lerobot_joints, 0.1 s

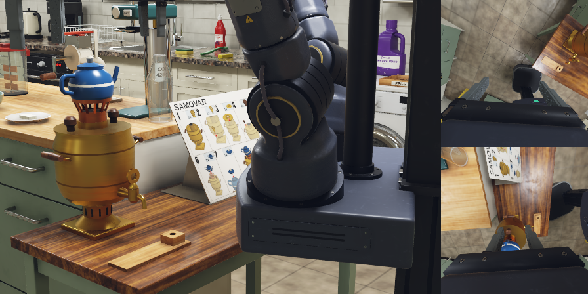R joints 27 25 35 67 -34 93 118, 501 -348 1189, 0 0 -100, -91 40 0, 45. L joints -9 16 1 78 -20 90 10, 461 243 1214, 0 0 -100, 0 -100 0, 110. Torso joints 578. Base. Camera -104 1183 1289, 26 -94 -23, -96 -27 0
{"right_j1.pos": 27.3, "right_j2.pos": 25.0, "right_j3.pos": 35.1, "right_j4.pos": 66.9, "right_j5.pos": -34.0, "right_j6.pos": 93.5, "right_j7.pos": 117.5, "right_grip.pos": 41, "left_j1.pos": -9.0, "left_j2.pos": 15.9, "left_j3.pos": 0.7, "left_j4.pos": 77.7, "left_j5.pos": -19.9, "left_j6.pos": 89.9, "left_j7.pos": 10.3, "left_grip.pos": 100, "t1.pos": 577.6, "forward.pos": 0.0, "left.pos": 0.0, "turn_left.pos": 0.0}

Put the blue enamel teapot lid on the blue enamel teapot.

{"done": true}
